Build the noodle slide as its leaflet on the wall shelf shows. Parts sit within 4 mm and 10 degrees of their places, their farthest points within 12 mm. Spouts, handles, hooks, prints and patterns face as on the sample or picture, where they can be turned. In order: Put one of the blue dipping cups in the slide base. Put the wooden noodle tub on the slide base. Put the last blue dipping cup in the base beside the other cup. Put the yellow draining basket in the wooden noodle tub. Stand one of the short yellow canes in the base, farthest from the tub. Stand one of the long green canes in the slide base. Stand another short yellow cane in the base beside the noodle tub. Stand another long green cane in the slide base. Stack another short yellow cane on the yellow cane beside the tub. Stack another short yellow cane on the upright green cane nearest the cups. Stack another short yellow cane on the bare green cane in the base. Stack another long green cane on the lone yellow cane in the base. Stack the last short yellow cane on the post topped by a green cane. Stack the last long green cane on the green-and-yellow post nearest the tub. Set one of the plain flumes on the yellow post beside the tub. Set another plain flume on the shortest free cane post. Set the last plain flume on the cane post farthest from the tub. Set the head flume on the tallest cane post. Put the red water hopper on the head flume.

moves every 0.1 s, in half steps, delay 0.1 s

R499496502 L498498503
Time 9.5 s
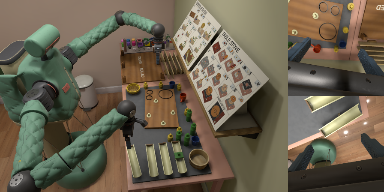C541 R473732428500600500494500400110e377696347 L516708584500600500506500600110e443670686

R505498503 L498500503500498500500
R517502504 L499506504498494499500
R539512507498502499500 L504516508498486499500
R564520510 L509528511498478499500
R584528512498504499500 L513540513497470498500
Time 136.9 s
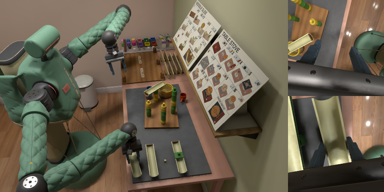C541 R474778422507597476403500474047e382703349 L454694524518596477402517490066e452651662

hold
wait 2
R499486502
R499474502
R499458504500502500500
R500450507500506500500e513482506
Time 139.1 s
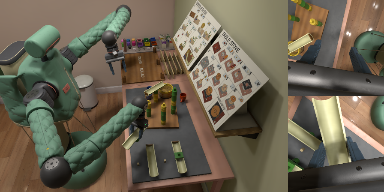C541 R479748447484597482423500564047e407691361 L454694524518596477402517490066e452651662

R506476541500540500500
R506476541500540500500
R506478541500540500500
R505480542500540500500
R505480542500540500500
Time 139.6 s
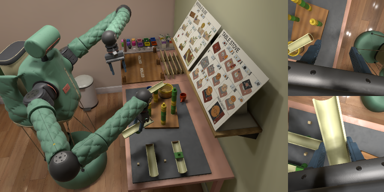C541 R481743458478597488451500587047e414689366 L454694524518596477402517490066e452651662

R507480543500538500500
R507480543501538498500e527490521
R507482543501540498500e527486524
R506482541500540500500
R508482542500540500500
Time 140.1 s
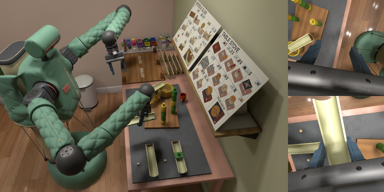C541 R483739468476597497485499599047e419685370 L454694524519596477402517490066e452651662

R508482542500538500500
R507484543500540500500
R508484542500540500500
R508486542500540500500
R508486542500538500500
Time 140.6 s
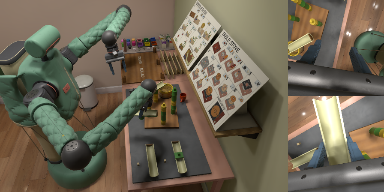C541 R486735479476597506521500598047e424683374 L454694524518596477402517490066e452651662

R508488542500538500500e523490523
R508488542500540500500e521488522
R508488542500540500500
R508488542500540500500
R509490540500538500500
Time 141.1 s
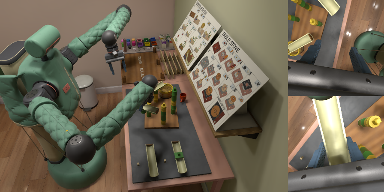C541 R489733489479597513554500584047e428680378 L454694524518596477402517490066e452650662

R509492540500538500500
R509492540500538500500
R508492542501540498500
R509494540501540498500
R509494540500538500500e519488522
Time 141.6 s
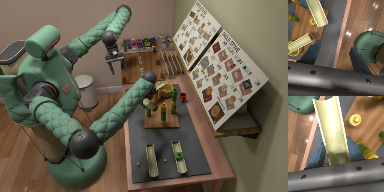C541 R492732500486597520581500559047e431677382 L454694524518596477402517490066e452650662

R511494541500538500500e521484526
R511494541500540500500
R509496540500540500500
R508498537500540500500
R508498537501538498500
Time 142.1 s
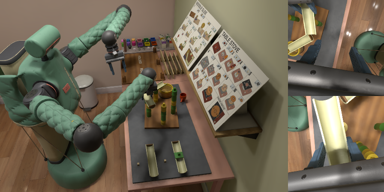C541 R495731510493597524596500527047e435673388 L454694524518596477402517490066e452650662

R509498536501538498500
R507498532500532500500
R505500525500524500500
R503500517500516500500
R502498511500512500500
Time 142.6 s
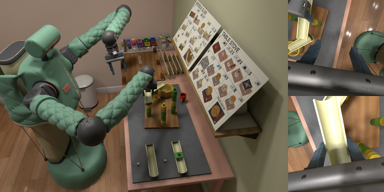C541 R497732517500597525600500501046e438670392 L454694525518596477402517490066e452650662

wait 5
R497498501
hold
hold
hold
R497506501501500503500
R496518499499500504500
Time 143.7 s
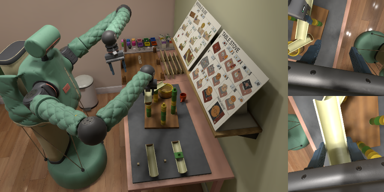C541 R497732517500597525600500499046e438670392 L454694524518596477402517490066e452650662

R496528499499500504500
R497530501e512516508
R499532502
R499538502
R501544503
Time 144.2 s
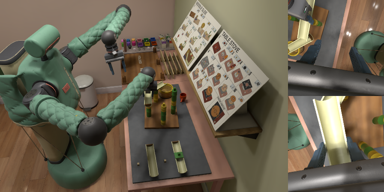C541 R497735517498597525600502499046e439671392 L454693524519595477402517490066e452650662

R501552503
R501558503
R499564502
R500500500500500500500 L502500501
hold
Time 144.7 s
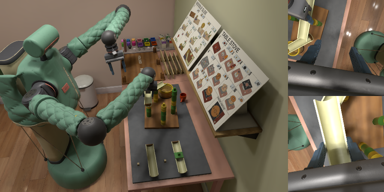C541 R497736517497596526600503499047e439672392 L454694525519595477402517490066e452651662

hold
L490490500
hold
R494496501
R497494501
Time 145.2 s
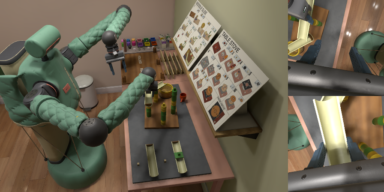C541 R497735517497596526600503499047e439672392 L454694524519595477402517490066e452650662

R499488502
R497482501
R494478501
R494482501
hold
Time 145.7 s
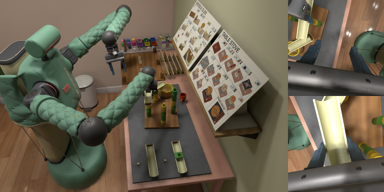C541 R497733517498596526600503499047e438670392 L454694524518596477402517490066e452650662

hold
hold
R497498501
hold
R497506501
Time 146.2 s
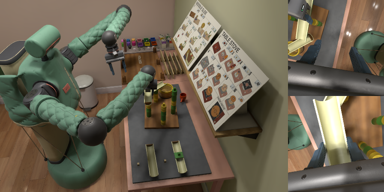C541 R497732517497596526600503499047e438670392 L454694524518596477402517490066e452650662

R499516502500502500500
R499526502
R499530502
R499528502
R500522500
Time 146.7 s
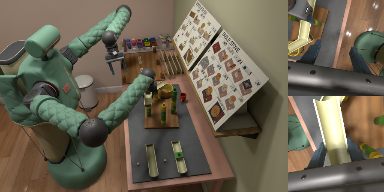C541 R497738517498596526600503498047e439673392 L454694524519596477402517490066e452650662

R499524502
R499526502
R499528502500500500500e510512507
R499530502
R501530503
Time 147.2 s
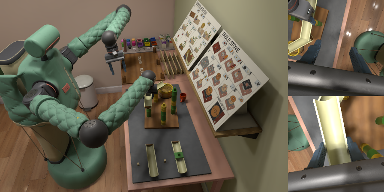C541 R497741517496596527600504499047e439674392 L454694524519596477402517490066e452650662

R501532503
R499522502
R500506500
R501502498
R500502500
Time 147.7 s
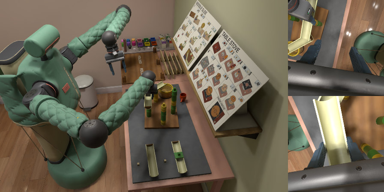C541 R497741517496596527600505499047e439674392 L455694524518596477402516490066e452651662

hold
hold
R499502502499500497519
hold
hold
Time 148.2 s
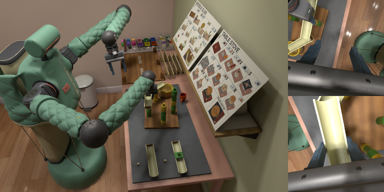C541 R497741517496596527600504498064e439674392 L454694524519596477402517490066e452650662

hold
hold
R497486498
R499476494
R499460484
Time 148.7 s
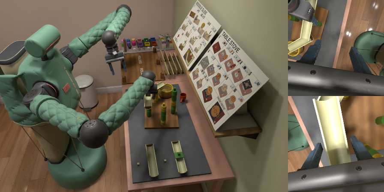C541 R497740517497596527600503499066e439674392 L454694524519596477402517490066e452650662

R494448474
R483446450
R470452426500500500540
R460464407500500500540e433504432 L500502493
R456476402500500500540e427510430 L505506482
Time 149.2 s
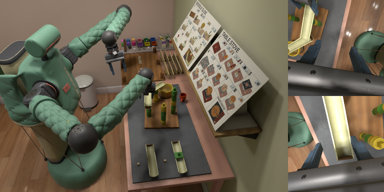C541 R492728502497596527600503498087e426671380 L454694524519595477402517490066e452650661

R455482396500500500523e421518428 L515518464
R454488398e422524434 L522528447
R452490397 L530538431
R453492399 L534542422
R451494401 L536544416
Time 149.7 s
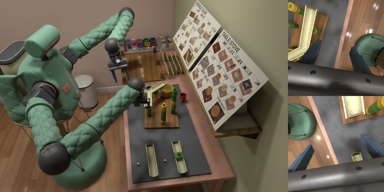C541 R481725477498596527600503498110e407675364 L460701511518596477402516490066e458652651

R451494398 L537546414e543522413
R451494398 L536544416
R451494401e409530459 L537546418498500499516
R451494401 L538546417
R451494401 L538546417
